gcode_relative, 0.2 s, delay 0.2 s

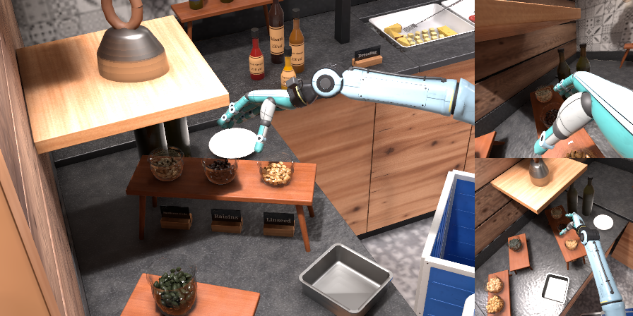R 400 -730 338, 63 -36 -69, -41 -91 10, 114, tips 18 -13 147, 25 124 148, 5 125 149, -15 125 145, -33 123 122. Camera 1592 -116 1275, -71 -37 -60, -42 91 -7

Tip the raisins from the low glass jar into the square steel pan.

G91 G1 X-8.9 Y-4.1 Z-4.9 A1.6 B1.6 C-0.2 S114.2
